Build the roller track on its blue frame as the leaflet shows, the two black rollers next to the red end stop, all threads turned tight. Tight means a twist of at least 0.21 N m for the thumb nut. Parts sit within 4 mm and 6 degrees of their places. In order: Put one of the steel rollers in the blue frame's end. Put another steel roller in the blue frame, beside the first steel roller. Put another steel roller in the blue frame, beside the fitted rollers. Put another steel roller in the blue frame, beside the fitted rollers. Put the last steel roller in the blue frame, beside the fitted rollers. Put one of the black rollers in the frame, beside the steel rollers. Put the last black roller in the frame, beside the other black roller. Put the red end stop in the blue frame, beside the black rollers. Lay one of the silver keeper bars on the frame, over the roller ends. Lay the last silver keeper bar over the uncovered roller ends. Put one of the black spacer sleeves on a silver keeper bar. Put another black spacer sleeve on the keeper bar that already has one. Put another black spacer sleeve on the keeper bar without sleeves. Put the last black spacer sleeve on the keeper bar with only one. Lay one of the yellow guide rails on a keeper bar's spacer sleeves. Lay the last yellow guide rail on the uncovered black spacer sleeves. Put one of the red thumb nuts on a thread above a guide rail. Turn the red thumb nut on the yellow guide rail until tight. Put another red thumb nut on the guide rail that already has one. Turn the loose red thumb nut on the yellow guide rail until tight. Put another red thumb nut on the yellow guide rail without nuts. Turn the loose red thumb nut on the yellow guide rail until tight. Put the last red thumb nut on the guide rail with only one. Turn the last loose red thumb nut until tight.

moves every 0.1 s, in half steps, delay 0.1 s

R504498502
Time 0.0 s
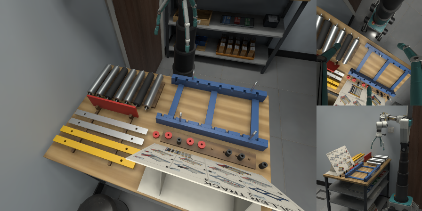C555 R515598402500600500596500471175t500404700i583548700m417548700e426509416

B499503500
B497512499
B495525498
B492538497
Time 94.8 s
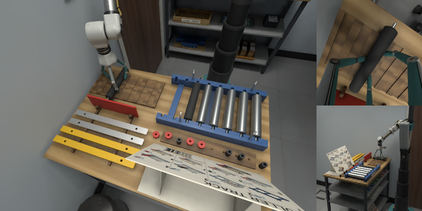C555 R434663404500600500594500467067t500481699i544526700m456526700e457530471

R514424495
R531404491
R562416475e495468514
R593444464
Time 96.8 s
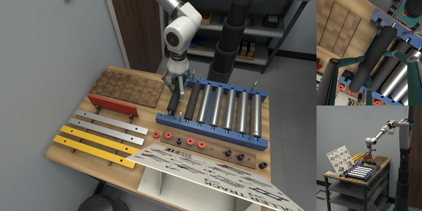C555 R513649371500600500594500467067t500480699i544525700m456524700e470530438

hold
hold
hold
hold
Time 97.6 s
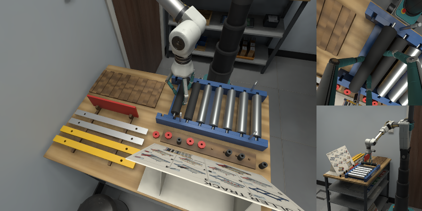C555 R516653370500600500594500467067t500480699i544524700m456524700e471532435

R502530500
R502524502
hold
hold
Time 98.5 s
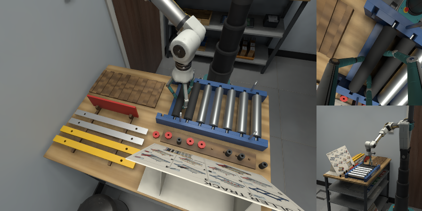C555 R516659370500600500595500468067t500480699i544525700m456524700e474536434

Rt500489500i519511499m481511499
R502500502t500495500i509506499m491506499
R504498502t500504500i497500499m502501499
Rt500506500i488496499m511498499
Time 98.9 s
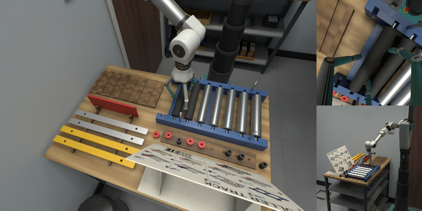C555 R516659370500600500595500468098t500469699i560533700m440532699e473536434

Rt500505500i484495500m516496500
R502500500i491496500m517495500
Ri501500501m504498501
Ri506502500m494501500
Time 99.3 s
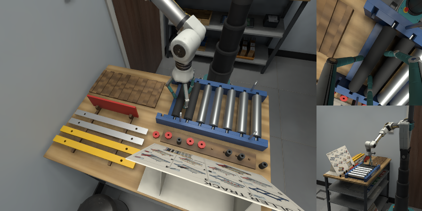C555 R516659370500600500595500468072t500475699i545528699m459527699e474536434

Ri506502500m490503500
Rm493502500
Rm496501500
hold
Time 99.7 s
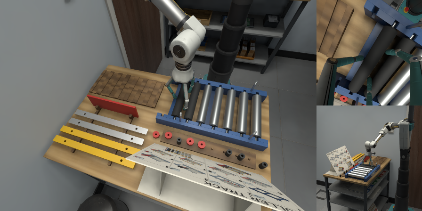C555 R516660370500600500595500468083t500475699i552530699m448530699e474536434

R502494502
R502476502
R502454502
R496420500500502500500e478454518
R482398498500508500500e472442528
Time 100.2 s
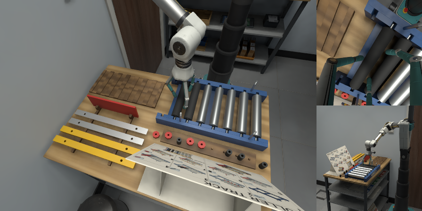C555 R516655370500600500595500468083t500475699i552530699m448530699e473535434

R448398498498536496500e464442543
R414416497497566494500
R384448496497582492500
R370474495495584492500
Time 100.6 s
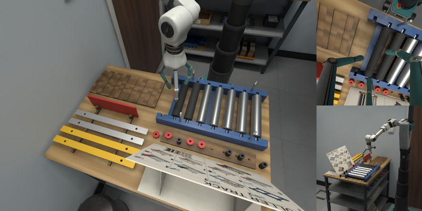C555 R506639369502600498584497446083t500475699i552530699m448530699e467525441

R364490492495580494500
R362496492492578495500e480502548
R362498492492576497500e484500541
R362498494492576497500e487500535
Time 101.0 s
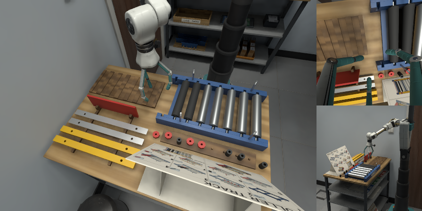C555 R483638367504600493549492413083t500475699i552530699m448530699e462525452

R364498494492576499500
R364498494492576499500
R366496493490576501500
R370498493492574501500
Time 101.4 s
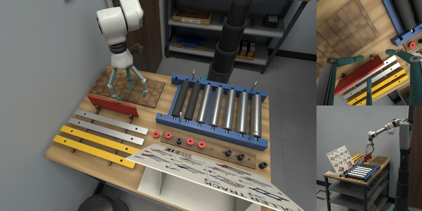C555 R458638365501599488506488401083t500475699i552530699m448530699e460525457

R390496493492562503500e503508492
R416498495494548503500e505502490
R452496498496528504500e503504490
R478496500498514502500e503504492
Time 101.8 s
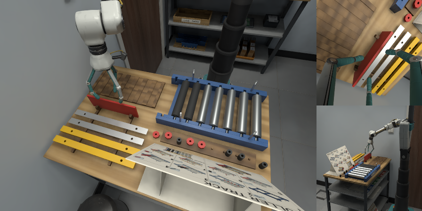C555 R439638364495599484471483406083t500475699i552530699m448530699e460526458

hold
R502496502
hold
Rt500509500i489494500m511494500
Ri485491500m515492500
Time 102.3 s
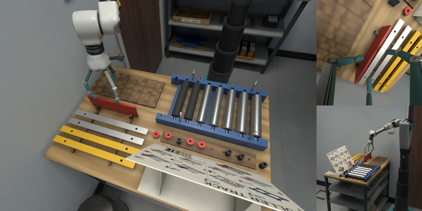C555 R437638364495599484468483407083t500475699i552530699m448530699e460526457

Rm513493500
hold
hold
hold
